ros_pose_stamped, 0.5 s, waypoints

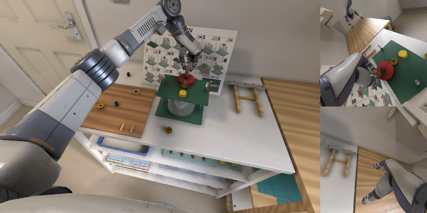R 530 -412 232, 0 0 -100, 89 -46 0, 96, tips 15 -13 123, 24 106 124, 6 106 125, -10 40 66, -21 39 60. L 638 6 179, 0 -1 -100, 21 98 -1, 4, tips 15 -34 124, 15 -62 126, 7 -45 63, -10 -43 56, -22 -42 51. Base. Head 12 51. Camera 125 16 532, 62 13 -77, 21 -98 0
right_pose: {position: {x: 0.5300, y: -0.4123, z: 0.2317}, orientation: {x: 0.853, y: 0.521, z: 0.000, w: 0.002}}
right_gripper: {position: 0.0960}
right_thumb: {thumb_x: 0.0153, thumb_y: -0.0128, thumb_z: 0.1227}
right_index: {index_x: 0.0239, index_y: 0.1059, index_z: 0.1241}
right_middle: {middle_x: 0.0062, middle_y: 0.1060, middle_z: 0.1252}
right_ring: {ring_x: -0.0098, ring_y: 0.0401, ring_z: 0.0659}
right_little: {little_x: -0.0215, little_y: 0.0391, little_z: 0.0597}
left_pose: {position: {x: 0.6384, y: 0.0065, z: 0.1792}, orientation: {x: -0.107, y: -0.994, z: 0.004, w: 0.002}}
left_gripper: {position: 0.0042}
left_thumb: {thumb_x: 0.0150, thumb_y: -0.0343, thumb_z: 0.1244}
left_index: {index_x: 0.0153, index_y: -0.0617, index_z: 0.1255}
left_middle: {middle_x: 0.0067, middle_y: -0.0453, middle_z: 0.0628}
left_ring: {ring_x: -0.0105, ring_y: -0.0426, ring_z: 0.0561}
left_little: {little_x: -0.0220, little_y: -0.0421, little_z: 0.0511}
base: {forward: 0.0000, left: 0.0000, turn_left: 0.000}
head: {pan: 0.208, tilt: 0.882}

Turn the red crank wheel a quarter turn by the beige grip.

right_pose: {position: {x: 0.5303, y: -0.4122, z: 0.2319}, orientation: {x: 0.853, y: 0.521, z: 0.003, w: 0.000}}
right_thumb: {thumb_x: 0.0154, thumb_y: -0.0119, thumb_z: 0.1228}
right_index: {index_x: 0.0238, index_y: 0.1053, index_z: 0.1244}
right_middle: {middle_x: 0.0062, middle_y: 0.1058, middle_z: 0.1250}
right_ring: {ring_x: -0.0098, ring_y: 0.0402, ring_z: 0.0652}
right_little: {little_x: -0.0213, little_y: 0.0391, little_z: 0.0598}
left_pose: {position: {x: 0.6381, y: 0.0034, z: 0.1790}, orientation: {x: -0.161, y: -0.987, z: -0.001, w: 0.002}}
left_gripper: {position: 0.0000}
left_thumb: {thumb_x: 0.0159, thumb_y: -0.0433, thumb_z: 0.1219}
left_index: {index_x: 0.0168, index_y: -0.0527, index_z: 0.1230}
left_middle: {middle_x: 0.0066, middle_y: -0.0454, middle_z: 0.0630}
left_ring: {ring_x: -0.0097, ring_y: -0.0421, ring_z: 0.0566}
left_little: {little_x: -0.0213, little_y: -0.0412, little_z: 0.0511}
base: {forward: 0.0000, left: -0.0001, turn_left: 0.000}
head: {pan: 0.205, tilt: 0.882}
